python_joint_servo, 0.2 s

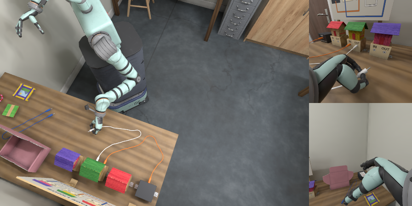R joints 131 58 -71 137 -142 78 -58, 354 69 442, 20 75 -63, 96 -4 26, 81, tips 13 -10 103, 18 89 104, 3 90 105. L joints -16 13 35 130 29 -77 106, 329 525 40, 70 -5 -71, -2 -100 5, 1, tips 17 -29 90, 15 -47 91, 5 -38 53. Torso joints 223. Base. Camera 134 970 1210, -18 -34 -92, -89 46 0
right.servo_j([2.288, 1.010, -1.246, 2.387, -2.485, 1.366, -1.020])
right.gripper.move(0.081)
right.move_thumb(0.013, -0.010, 0.103)
right.move_index(0.018, 0.089, 0.104)
right.move_middle(0.003, 0.090, 0.105)
left.servo_j([-0.280, 0.231, 0.605, 2.275, 0.503, -1.343, 1.845])
left.gripper.move(0.001)
left.move_thumb(0.017, -0.029, 0.090)
left.move_index(0.015, -0.047, 0.091)
left.move_middle(0.005, -0.038, 0.053)
torso.move(0.223)
base.move(0.000, 0.000, 0.000)

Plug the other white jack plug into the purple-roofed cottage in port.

right.servo_j([2.289, 1.011, -1.245, 2.386, -2.483, 1.365, -1.021])
left.servo_j([-0.178, 0.225, 0.576, 2.249, 0.366, -1.500, 2.017])
left.gripper.move(0.000)
left.move_thumb(0.019, -0.050, 0.076)
left.move_index(0.021, -0.028, 0.077)
